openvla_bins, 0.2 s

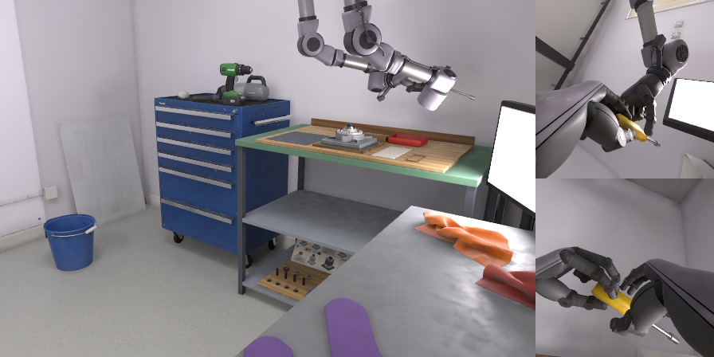R 635 -355 1583, 31 8 95, 44 -90 -6, 52, tips 15 13 124, 23 80 126, 5 80 125, -11 40 66, -27 38 59. L 604 -363 1594, 86 39 -33, 10 50 86, 17, tips 15 -30 124, 22 -59 125, 5 -65 124, -12 -42 56, -28 -40 51. Base. Camera 1243, 1 -96 -29

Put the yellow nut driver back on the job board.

128 128 128 128 128 128 114 128 131 128 128 124 128 128 124 128 128 128 128 128 128 128 128 128 128 128 128 128 6 128 128 128 128 128 128 128 128 128 128 128 128 128 128 128 128 128 128
